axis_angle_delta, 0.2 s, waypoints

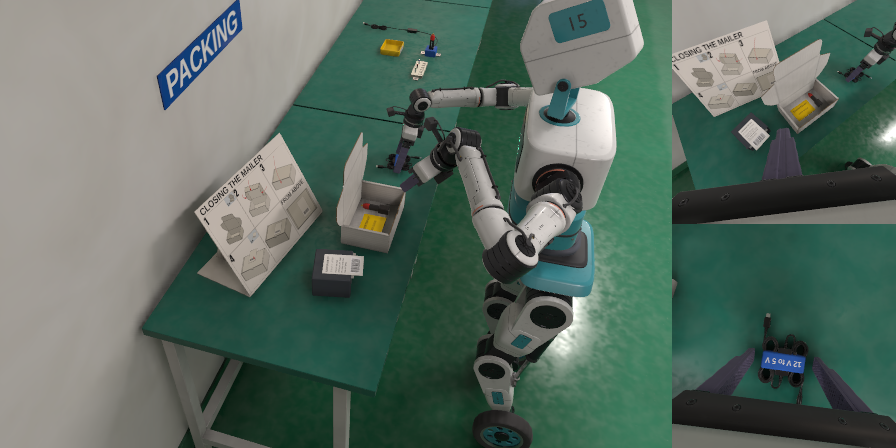R 522 -342 17, 20 3 -98, 13 -99 0, 104. L 411 193 342, 49 -29 -82, -50 -87 0, 0. Base. Camera 242 1422 1341, 21 -70 -68, -96 -28 0

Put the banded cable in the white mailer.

right position: 0.0 0.0 0.0; rotation: -0.30 -0.39 -0.87 0.7; gripper: 6.4
left position: 0.0 0.0 0.0; rotation: 0.69 0.32 0.65 0.2; gripper: 0.0
base: 0.0 0.0 0.0
